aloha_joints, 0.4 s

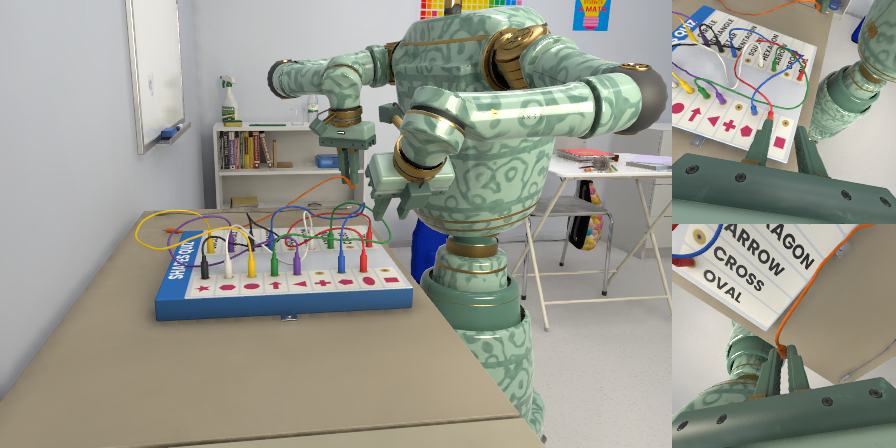R joints 93 6 -90 106 132 -119 103, 349 19 139, -14 -11 -98, 61 -79 0, 10. L joints 59 75 -53 90 157 -102 -58, 442 362 153, -10 -69 -71, -99 14 0, 30. Torso joints 262. Base. Camera 859 1096 359, -39 -88 -26, -91 40 1
[1.037, 1.312, -0.932, 1.573, 2.735, -1.785, -1.012, 0.27, 1.627, 0.107, -1.564, 1.850, 2.308, -2.082, 1.805, 0.09, 0.262, 0.000, 0.000, 0.000]

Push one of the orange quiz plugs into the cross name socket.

[1.037, 1.312, -0.932, 1.572, 2.735, -1.786, -1.012, 0.27, 1.451, 0.101, -1.425, 1.945, 1.897, -2.069, 1.579, 0.00, 0.262, 0.000, 0.000, 0.000]
